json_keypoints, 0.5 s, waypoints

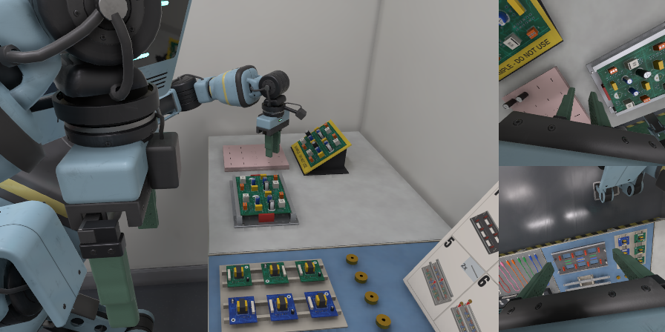R 317 -385 347, 0 0 -100, 0 100 0, 110. L 563 363 88, 1 -1 -100, -66 -75 0, 27. Base. Camera 392 -643 570, 9 88 -47, 100 -10 1
{"right": {"points": [317.0, -384.7, 467.1, 317.2, -449.7, 347.1, 317.2, -319.7, 347.0]}, "left": {"points": [562.2, 363.3, 208.1, 547.7, 345.0, 88.0, 578.8, 380.0, 88.1]}, "base": [0.0, 0.0, 0.000]}

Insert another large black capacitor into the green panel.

{"right": {"points": [317.1, -384.7, 467.0, 317.3, -449.7, 347.0, 317.3, -319.7, 346.9]}, "left": {"points": [595.8, 481.2, 191.3, 573.8, 477.2, 71.1, 620.0, 484.7, 71.5]}, "base": [-0.4, 0.2, 0.000]}
